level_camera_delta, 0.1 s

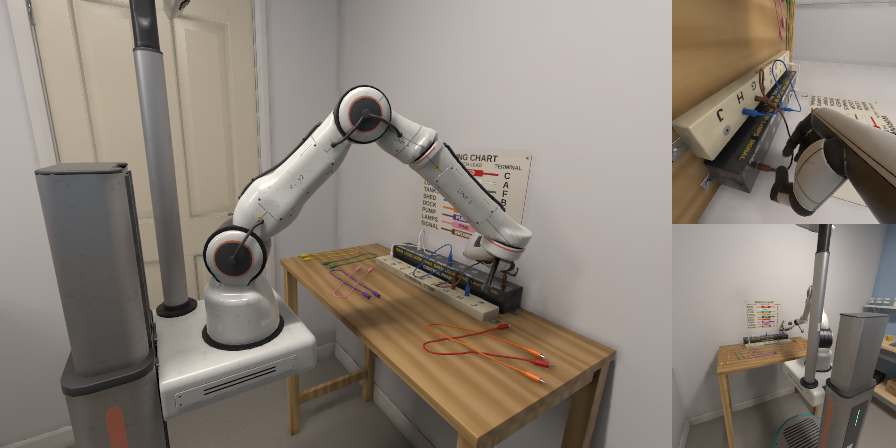R 490 350 899, 73 54 41, -46 -3 88, 8, tips 24 46 155, 25 87 156, 9 62 105, -14 57 93, -31 56 85. Base. Camera 472, 0 24 97, 100 -1 0

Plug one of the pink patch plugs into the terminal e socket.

R463488514511509510499t500500500i500500500m500500500r500501500l501500500 B500500500
